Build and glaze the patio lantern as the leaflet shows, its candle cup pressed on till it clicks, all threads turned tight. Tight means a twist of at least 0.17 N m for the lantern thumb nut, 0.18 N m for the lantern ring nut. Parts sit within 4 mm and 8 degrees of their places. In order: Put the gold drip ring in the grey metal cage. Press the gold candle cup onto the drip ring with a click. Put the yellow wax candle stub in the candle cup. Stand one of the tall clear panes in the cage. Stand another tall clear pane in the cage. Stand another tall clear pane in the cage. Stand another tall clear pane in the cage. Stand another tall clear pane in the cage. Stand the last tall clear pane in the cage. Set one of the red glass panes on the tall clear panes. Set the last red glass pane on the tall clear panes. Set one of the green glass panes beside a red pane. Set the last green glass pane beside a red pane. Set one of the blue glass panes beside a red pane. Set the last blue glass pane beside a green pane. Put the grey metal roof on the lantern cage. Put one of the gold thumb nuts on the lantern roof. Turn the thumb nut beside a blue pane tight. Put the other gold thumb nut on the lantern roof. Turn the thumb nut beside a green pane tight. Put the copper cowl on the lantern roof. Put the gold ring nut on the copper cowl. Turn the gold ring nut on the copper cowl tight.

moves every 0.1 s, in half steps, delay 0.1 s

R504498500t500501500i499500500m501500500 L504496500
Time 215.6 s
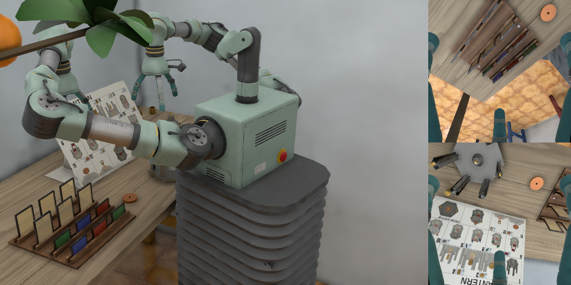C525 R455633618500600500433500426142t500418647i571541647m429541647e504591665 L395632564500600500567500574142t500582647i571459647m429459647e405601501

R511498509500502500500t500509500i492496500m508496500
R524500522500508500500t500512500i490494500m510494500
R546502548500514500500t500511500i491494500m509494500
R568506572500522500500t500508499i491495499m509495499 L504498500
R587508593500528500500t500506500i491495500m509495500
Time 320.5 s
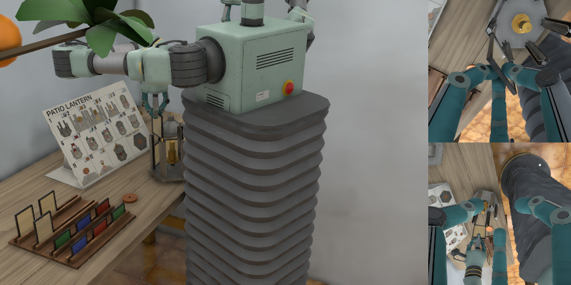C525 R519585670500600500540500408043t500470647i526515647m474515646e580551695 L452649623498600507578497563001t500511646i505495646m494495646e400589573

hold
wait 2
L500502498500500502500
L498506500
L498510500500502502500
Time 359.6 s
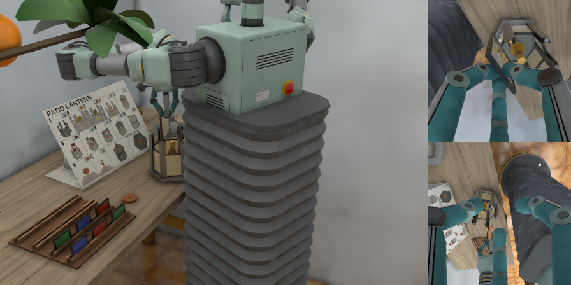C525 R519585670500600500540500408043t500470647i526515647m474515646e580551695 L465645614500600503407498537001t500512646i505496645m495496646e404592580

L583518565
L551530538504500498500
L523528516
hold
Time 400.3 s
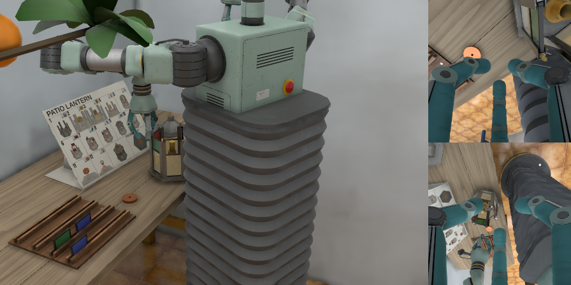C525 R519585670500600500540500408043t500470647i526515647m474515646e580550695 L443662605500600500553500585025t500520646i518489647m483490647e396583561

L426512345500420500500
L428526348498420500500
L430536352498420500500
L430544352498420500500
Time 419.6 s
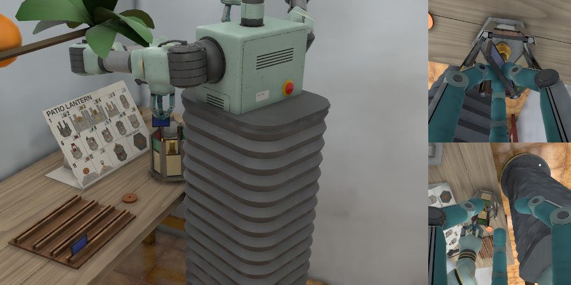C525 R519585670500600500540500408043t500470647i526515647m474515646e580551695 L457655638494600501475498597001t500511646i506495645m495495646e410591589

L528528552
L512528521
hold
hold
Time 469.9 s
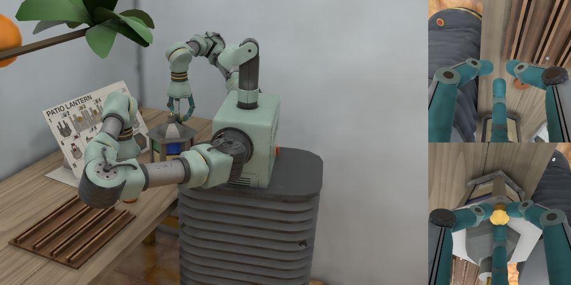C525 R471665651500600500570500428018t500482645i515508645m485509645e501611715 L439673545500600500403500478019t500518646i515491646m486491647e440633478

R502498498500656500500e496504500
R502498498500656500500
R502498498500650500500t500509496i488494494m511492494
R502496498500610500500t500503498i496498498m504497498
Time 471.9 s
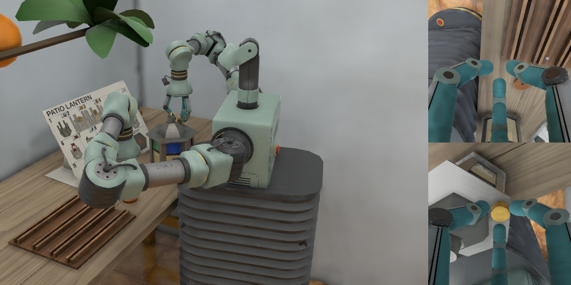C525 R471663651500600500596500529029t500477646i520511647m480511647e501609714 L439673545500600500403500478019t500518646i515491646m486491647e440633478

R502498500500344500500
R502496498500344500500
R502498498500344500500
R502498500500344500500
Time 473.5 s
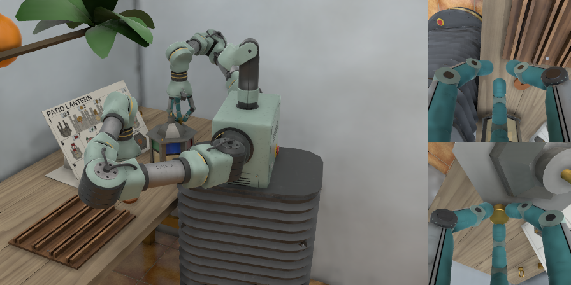C525 R471664651500600500404500528019t500483646i514509646m484509646e502609714 L439673545500600500403500478019t500518646i515491646m486491647e440633478

R502498500500546500500t500512494i485490491m518491490e502498502
R502500500500592500500t500513494m519491490
R502500500500630500500t500508496i489494494m512494494
R502500498500648500500m512493494
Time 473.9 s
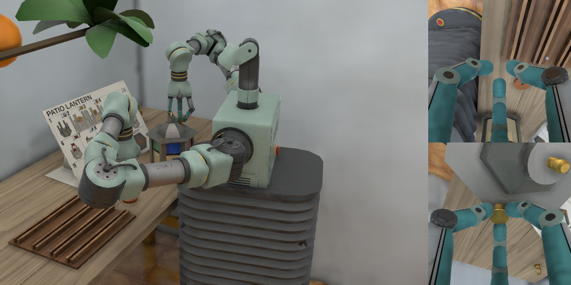C525 R471664651500600500414500551018t500483646i515508646m485509646e502608714 L439673545500600500403500478019t500518646i515491646m486491647e440633478

R502498498500654500500t500509496i487494494m512492494e496504500
R502500498500656500500t500510495i485493492m514491492
R502500498500656500500t500512495i483492491m516489491
R502500498500656500500t500512494i482491490m517489490
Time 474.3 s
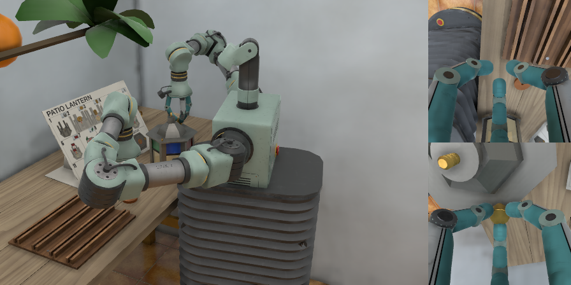C525 R471664651500600500478500598018t500483645i515508646m485509646e502609714 L439673545500600500403500478019t500518646i515491646m486491647e440633478

R502498498500656502500e498502502
R502498498500656502500
R504498498500656500500
R502500498500656500500
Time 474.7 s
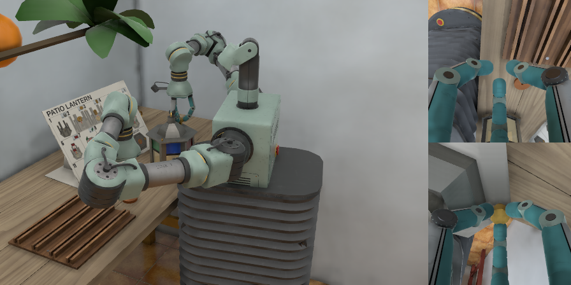C525 R471664651500600500557500582018t500483645i515508646m485509646e501609714 L439673545500600500403500478019t500518646i515491646m486491647e440633478

R502500498500656500500e496504500
R502500498500656500500
R502498498500656500500i482492490m516488490
R502500498500656500500
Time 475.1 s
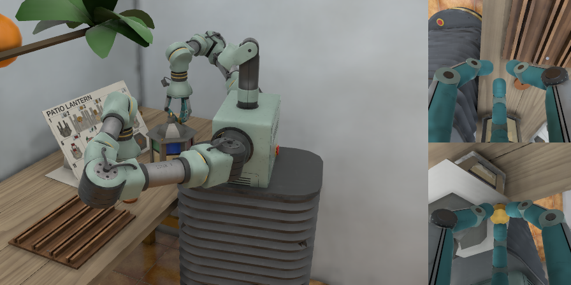C525 R471664652500600500599500514018t500483645i516508646m486509646e501610715 L439673545500600500403500478019t500518646i515491646m486491647e440633478

R502500498500656500500
R502500498500656500500e496504500
R502500498500658500500
R502500498500658500500
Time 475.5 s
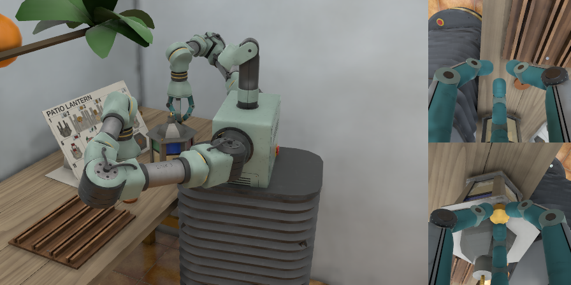C525 R471664652500600500577500436018t500483645i515508646m485509646e501611715 L439673545500600500403500477019t500518646i515491646m486491647e440633478

R502500498500658500500
R502500498500656500500
R502500498500656500500e494506500
R502498498500648500500t500510495i486495493m512491493
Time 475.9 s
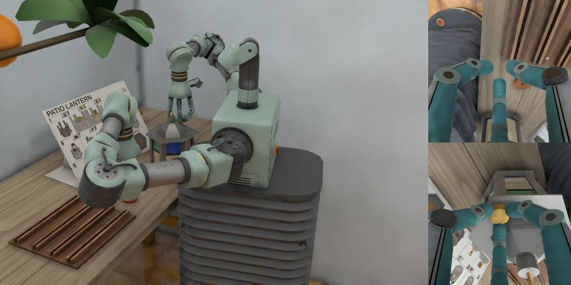C525 R471664651500600500505500400018t500482646i515507645m485508646e500612715 L439673545500600500403500478019t500518646i515491646m486491647e440633478

R502496498500610500500t500503499i495498498m504497498
R502494498500558500500t500499500i501500500m500501500
R502492498500482500500t500498500i502501500m499501500
R502490500500418500500t500498500i502501500m498501500
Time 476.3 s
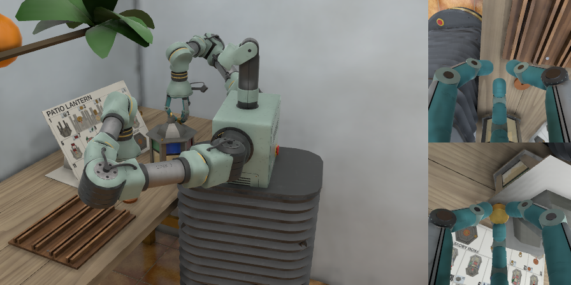C525 R471664651500600500451500413021t500481646i516508646m484509646e500612715 L439673545500600500403500478019t500518646i515491646m486491647e440633478

R502492500500372500500i501501500
R502494500500352500500e504492498
R502498500500346500500i502502500m499501500
R502498498500344500500t500499500m498501500
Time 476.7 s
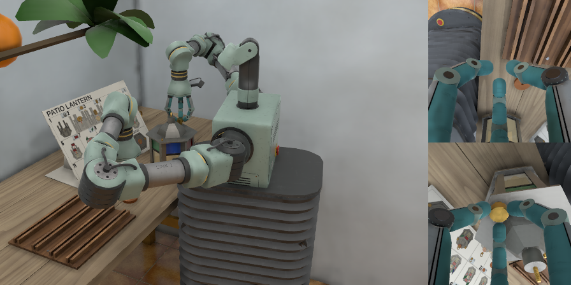C525 R471663651500600500511500401024t500479646i518509646m482510646e500612715 L439673545500600500403500478019t500518646i515491646m486491647e440633478

R502498498500344500500t500498500
R502498498500344500500i501502501
R502498500500344500500m499501501e504494500
R502498500500344500500t500499501
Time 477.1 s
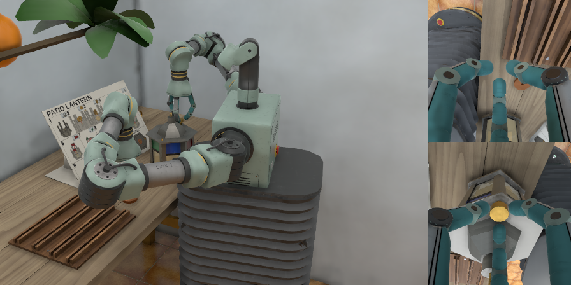C525 R471663651500600500581500441028t500478646i519511646m481511646e500611715 L439673545500600500403500478019t500518646i515491646m486491647e440633478

R502496500500344500500
R502498500500344500500
R502496500500344500500
R502498500500344500500e504496502
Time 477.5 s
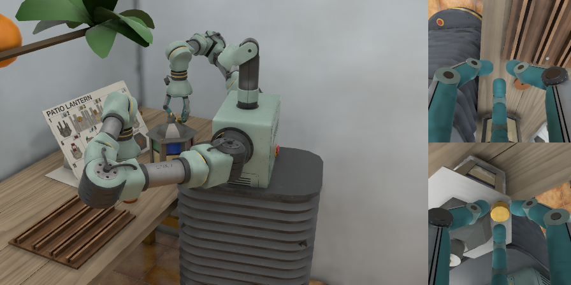C525 R471663651500600500598499519030t500477647i520512647m480512647e501610714 L439673545500600500403500477019t500518646i515491646m486491647e440633478

R502498500498344500500
R502498498498344500500
R502498498500344500500
R502498500500344500500e500496498
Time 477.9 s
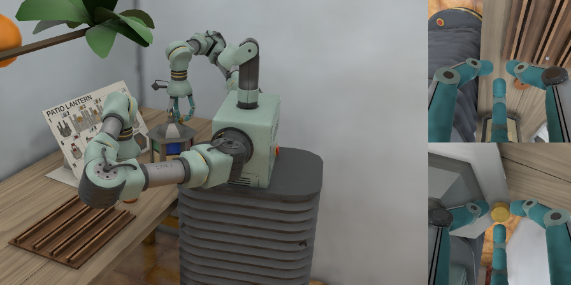C525 R471663651500600500552500585030t500477647i520512647m480512647e501609714 L439673545500600500403500478019t500518646i515491646m486491647e440633478

R502498500500344502500
R502498500500344500500
R502498500500344500500
R502498500500344500500t500505500i496497500m504498500e502496498
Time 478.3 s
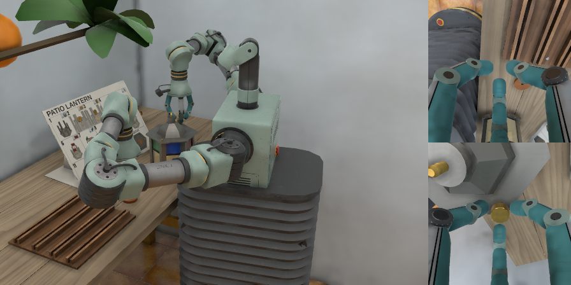C525 R471663651500600500472500596030t500477647i520512647m480512647e502609714 L439673545500600500403500478019t500518646i515491646m486491647e440633478

R502502500500344500500t500506500i495497500m505497500
R502506498500350500500t500503500i498498500m503498500
R502506498500390500500t500505498i494496497m507496497
R502504500500434500500t500510496i488493494m513493494
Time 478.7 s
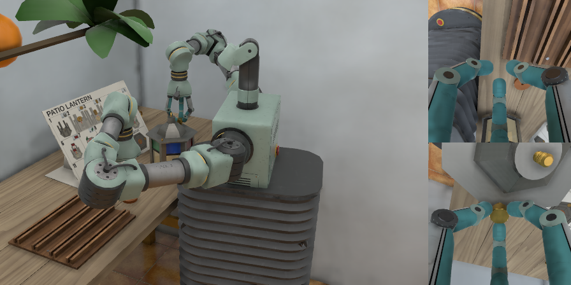C525 R471664651500600500411500546022t500481647i516509647m482509647e502608714 L439673545500600500403500478019t500518646i515491646m486491647e440633478

R502502500t500512494i485491492m517491491
Rt500508496i490494495m512494494
Ri491495496m512495495
Rt500509496i490494495m513494494
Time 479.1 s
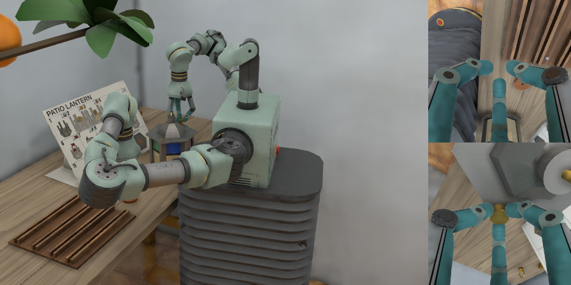C525 R471664651500600500404500528019t500483646i515508646m484508646e502609714 L439673545500600500403500478019t500518646i515491646m486491647e440633478

R502500500500508500500t500512494i485492492m517492491
R502500500500546500500t500513494i484491491m518491490
R502500500500592500500
R502500500500630500500t500513494e498502502
R502500498500650500500i483492491m518490490
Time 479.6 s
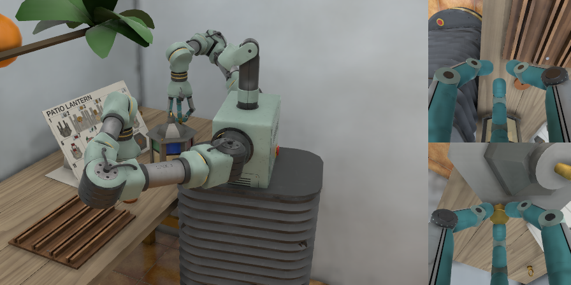C525 R471664651500600500410500543018t500483646i515507646m484509646e502609714 L439673545500600500403500478019t500518646i515491646m486491647e440633478

R502500498500656500500
R502500498500658500500
R502500500500656500500e498504502
R502500498500656500500
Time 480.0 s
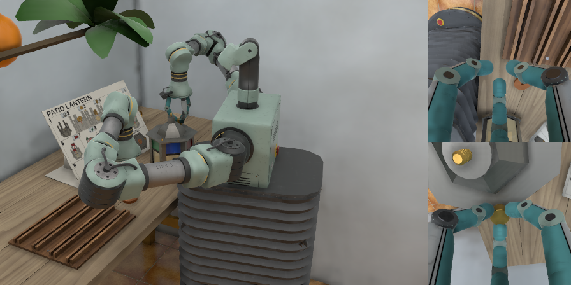C525 R471664651500600500468500595018t500483646i515508646m485509646e501609714 L439673545500600500403500478019t500518646i515491646m486491647e440633478

R504500498500656500500i483493491m517489490
R504500498500656500500
R504500498500656500500
R504500498500658500500e498504502
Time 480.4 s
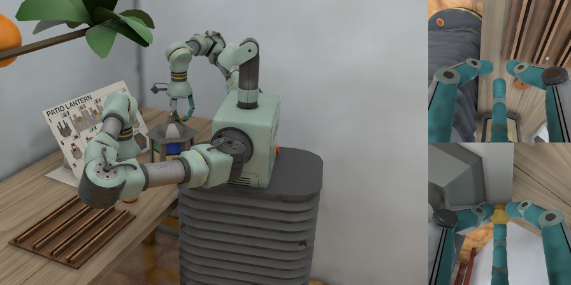C525 R471664651500600500548500588018t500484646i515508646m485509646e501610714 L439673545500600500403500478019t500518646i515491646m486491647e440633478

R504500498500658500500
R504500498500658500500i482493491m516488491
R504500498500656500500
R504500498500656500500
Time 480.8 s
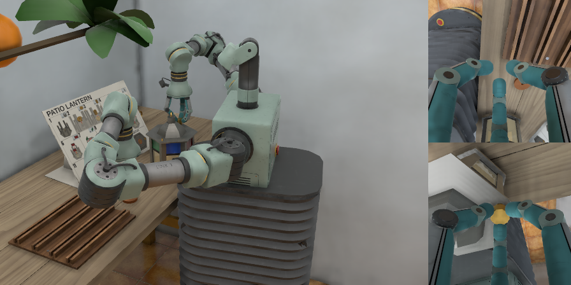C525 R471664652500600500597500524018t500483646i515508646m485509646e501610715 L439673545500600500403500478019t500518646i515491646m486491647e440633478

R502500498500656500500e494506500
R502500496500656500500
R502500496500658500500t500512494i483494491m515489491
R502500496500658500500
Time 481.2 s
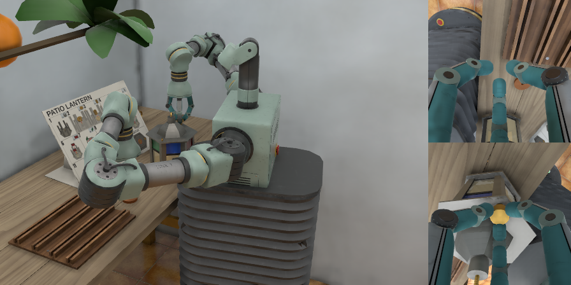C525 R471664652500600500583500445018t500483646i515508646m485509646e501611715 L439673545500600500403500478019t500518646i515491646m486491647e440633478

R502500496500658500500e494506500
R502500498500656500500
R500500498500656500500t500513494i482494491m516489491
R500500498500648500500t500510495i486496493m513492493
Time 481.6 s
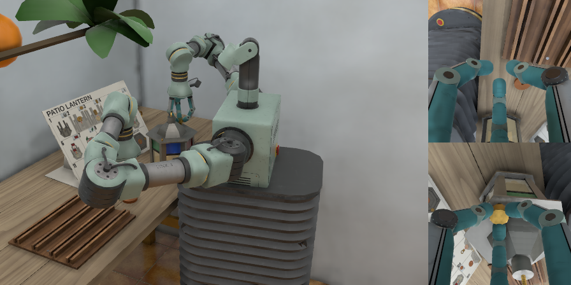C525 R471664652500600500515500401018t500483646i515507646m484508646e500612715 L439673545500600500403500478019t500518646i515491646m486491647e440633478

R500496498500612500500t500503499i495498498m504497498
R500494498500558500500t500499500i501500500m499500500
R502492498500482500500t500498500i502501500m498501500
R502492498500418500500t500497500i502502500m497502500e504490498
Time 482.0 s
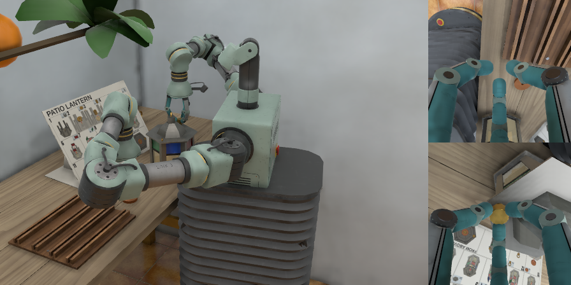C525 R471664651500600500452500412020t500481646i516507646m484509646e499613715 L439673545500600500403500478019t500518646i515491646m486491647e440633478

R502492498500374500500e504490498
R502494500500352500500i501501500e506490498
R502496500500346500500i502501500
R502498500500344500500t500499500i502502500m499501500
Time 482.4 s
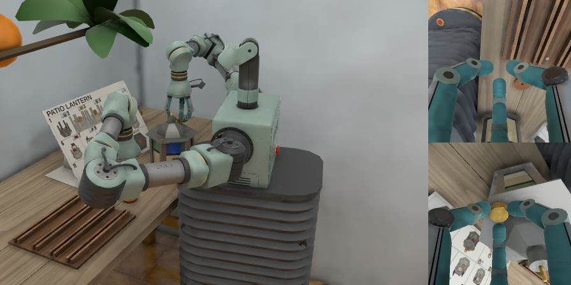C525 R471663651500600500500500400026t500478646i518509646m481510646e500612715 L439673545500600500403500477019t500518646i515491646m486491647e440633478

R502498500500344500500
R502498500500344500500t500499500i501502501
R502498500500344500500e504492498
R502498498500344500500
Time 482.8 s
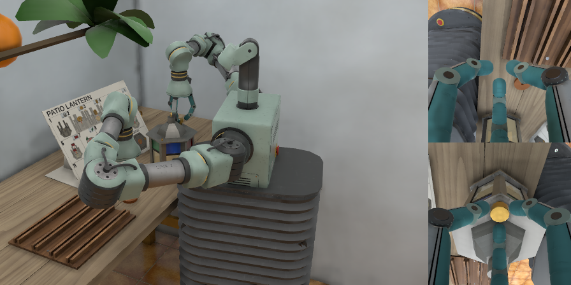C525 R471663651500600500574500433029t500478646i520511646m480511646e500611715 L439673545500600500403500478019t500518646i515491646m486491647e440633478

R502498498500344500500
R504498498500344500500
R502498500500344500500
R502498500500344500500
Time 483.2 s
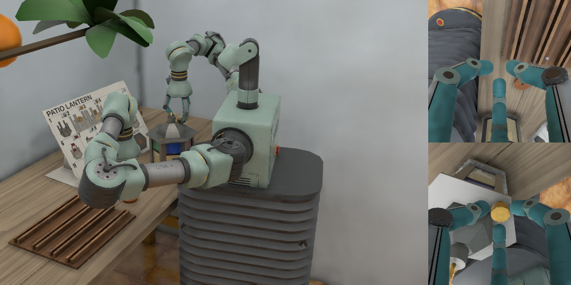C525 R471664651500600500600500509029t500477646i520512647m480511646e501610714 L439673545500600500403500478019t500518646i515491646m486491647e440633478

R502498500500344500500e504494500
R502498500500344500500
R502498500500344500500
R504498500500344500500
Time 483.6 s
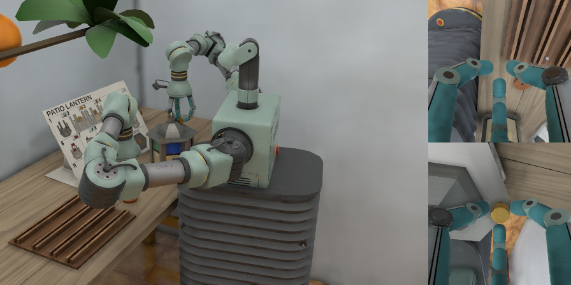C525 R471664651500600500561500579029t500477646i520512647m480511646e501609714 L439673545500600500403500478019t500518646i515491646m486491647e440633478

R502498500500344500500
R502498500498344500500
R502498500500344500500e502494498
R502498498500344500500t500504500i496498500m504498500
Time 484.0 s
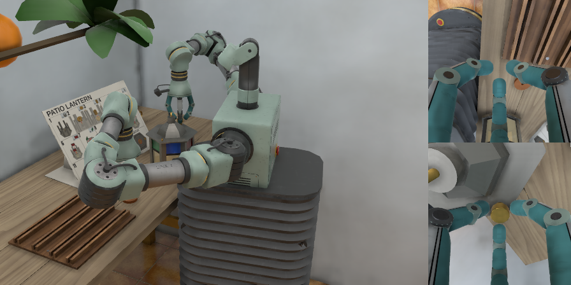C525 R471664651500600500482500598029t500477646i520512647m480511646e501609714 L439673545500600500403500478019t500518646i515491646m486491647e440633478

R502502498500344500500t500505500i495497500
R502506498500350500500m504498500
R502506500500388500500i497498499m503499499
R502504500t500505497i492495495m509495495
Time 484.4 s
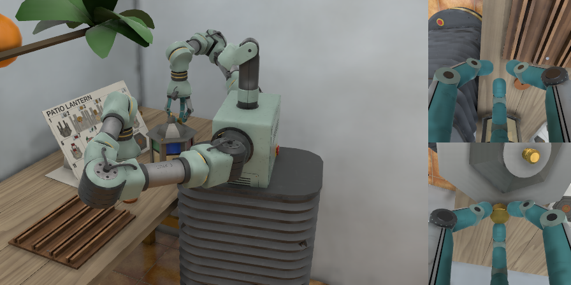C525 R471664651500600500422500562023t500481646i517510647m482510647e502609714 L439673545500600500403500478019t500518646i515491646m486491647e440633478

Rt500511494i486492491m516492491
Rt500509496i489493494m513494494
Rt500509496
hold
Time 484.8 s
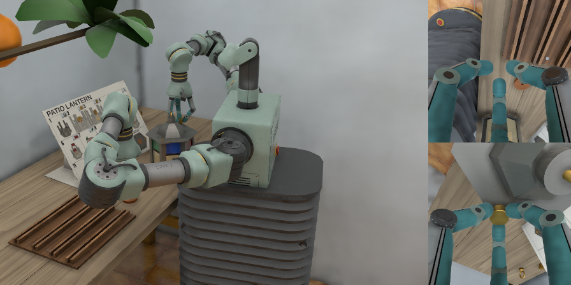C525 R471665651500600500404500528019t500483646i514509645m483508646e502609714 L439673545500600500403500478019t500518646i515491646m486491647e440633478

R502498500500508500500
R502498500500546500500
R502498500500590500500e500500500
R502498500500628500500
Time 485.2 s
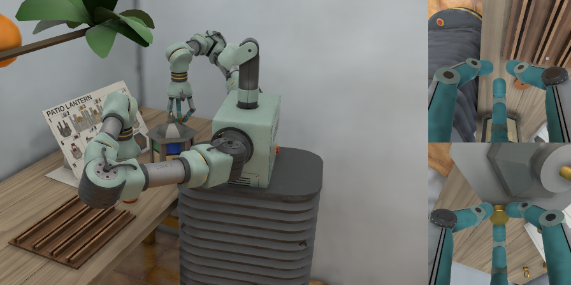C525 R471665651500600500405500532019t500483646i515508646m484509646e502609714 L439673545500600500403500477019t500518646i515491646m486491647e440633478

R502498498500648500500
R502498498500654500500
R502498498500656500500i488495494m510492494
R502498498500656500500t500510495i486494493m512490493e498502502
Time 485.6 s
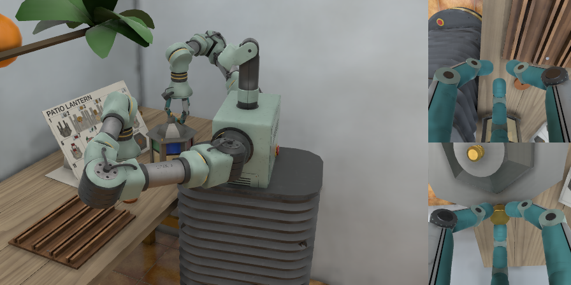C525 R471665651500600500449500586019t500483646i515507646m485510646e501610714 L439673545500600500403500477019t500518646i515491646m486491647e440633478

R502498498500656500500t500511495i484493492m514489492
R502498498500656500500t500513494i483492491m516488491
R504498498500656500500
R504498498500656500500
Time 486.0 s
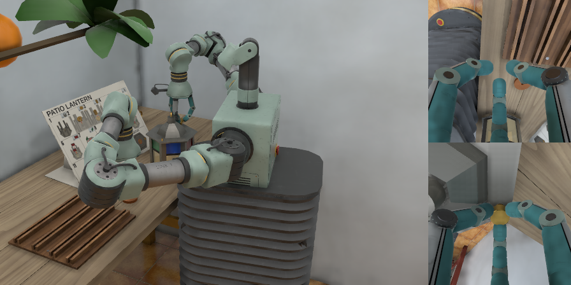C525 R471665651500600500539500592018t500483645i515508646m485509646e501610715 L439673545500600500403500478019t500518646i515491646m486491647e440633478

R504498498500656500500i482492490
R502498498500656500500e496504500
R502498498500656500500
R502498498500656500500
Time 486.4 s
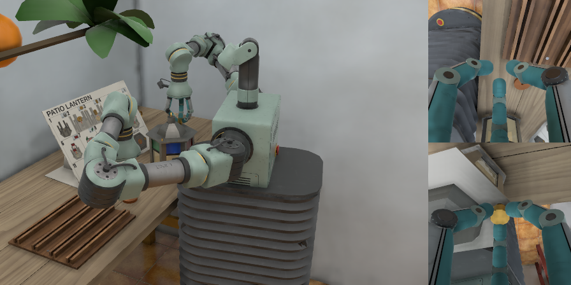C525 R471665652500600500594500534018t500483646i515508646m485509646e501611715 L439673545500600500403500478019t500518646i515491646m486491647e440633478

R502500498500656500500i482493490m514488490
R502500498500656500500
R502500498500658500500e494504498
R502498496500658500500
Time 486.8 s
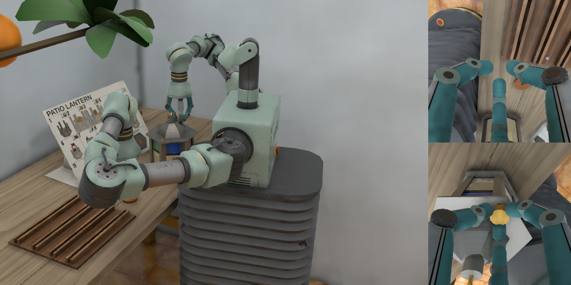C525 R471665652500600500589500454018t500483646i515508646m485509645e500612715 L439673545500600500403500478019t500518646i515491646m486491647e440633478

R502498496500658500500
R502498496500656500500
R502498498500656500500
R502498498500656500500e494506500
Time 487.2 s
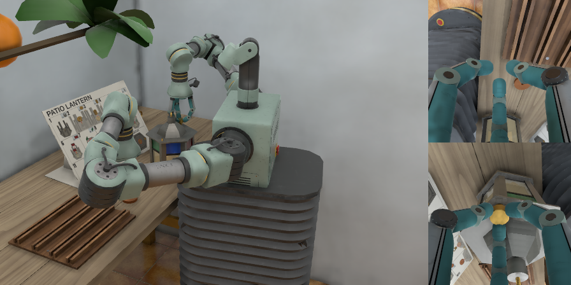C525 R471665652500600500525500403018t500483646i515508645m484508645e500613715 L439673545500600500403500478019t500518646i515491646m486491647e440633478

R500498498500648500500t500510495i487495494m511491494
R500496498500610500500t500503498i496498498m504497498
R500494498500558500500t500499500i501500500m499500500
R502492498500482500500t500498500i502501500m498501500
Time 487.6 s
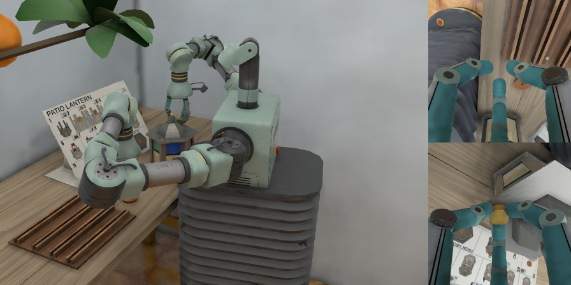C525 R471665651500600500454500411020t500482646i516508646m484508646e499613715 L439673545500600500403500477019t500518646i515491646m486491647e440633478

R502490498500418500500t500498500i502502500m498501500
R502492498500372500500
R502494500500352500500e506490498
R502496500500346500500
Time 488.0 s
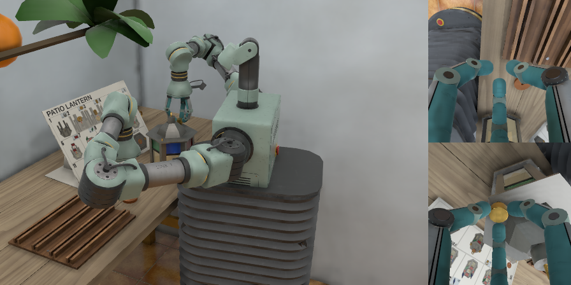C525 R471664651500600500491500400025t500479646i518509646m482509646e499613715 L439673545500600500403500477019t500518646i515491646m486491647e440633478

R502498500500344500500
R502498500500344500500i501501500m500501500
R502498500500344500500t500499500m499501500
R502498500500344500500i501502501m499502501
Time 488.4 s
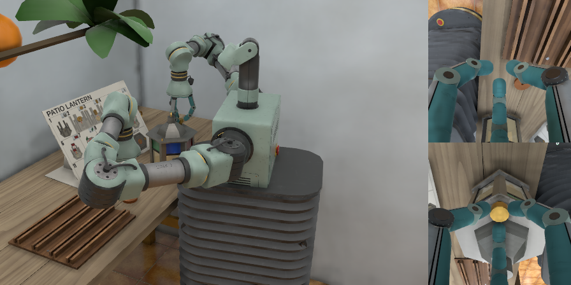C525 R471664651500600500567500425025t500479646i518510646m482510646e500612715 L439673545500600500403500478019t500518646i515491646m486491647e440633478

R504498500500344500500t500498501i501501501e504492498
R504498498500344500500i501501501
R504498498500344500500
R502498498500344500500
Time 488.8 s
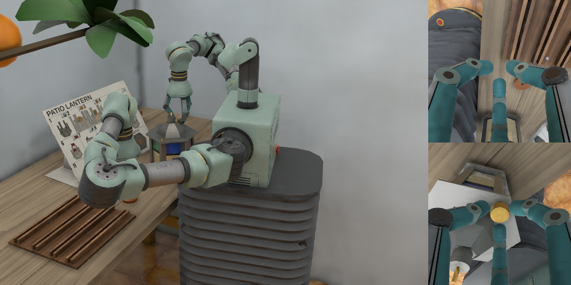C525 R471664651500600500599500488029t500477647i519511647m481511647e500611715 L439673545500600500403500477019t500518646i515491646m486491647e440633478

R502498500500344500500
R502498500500344500500
R502498500500344500500e504494498
R502498500500344500500
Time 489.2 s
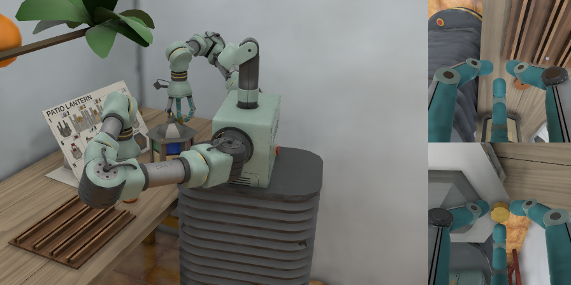C525 R471664651500600500569500573029t500477647i520511647m481511647e500610714 L439673545500600500403500478019t500518646i515491646m486491647e440633478

R502498500498344500500
R502496500498344500500
R502498500498344500500
R502498500500344500500e502494498
